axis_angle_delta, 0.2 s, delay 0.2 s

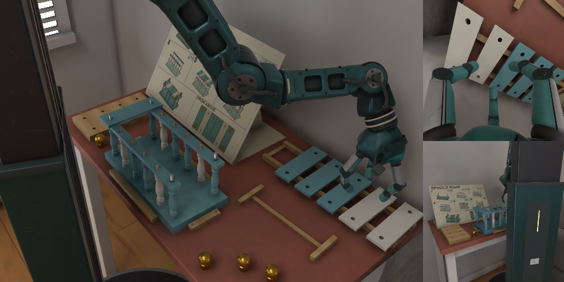R 538 -96 76, -1 1 -100, -41 91 1, 64, tips 0 -40 153, 35 20 152, -35 20 153. Base. Camera 5 -696 763, 22 75 -62, 96 -27 1

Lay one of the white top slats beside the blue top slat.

position: 0.1 0.1 -2.6; rotation: -0.77 -0.32 -0.55 0.7; thumb: 0.0 0.0 0.0; index: 0.0 0.0 0.1; middle: 0.0 0.0 0.0
base: 0.0 0.0 0.0
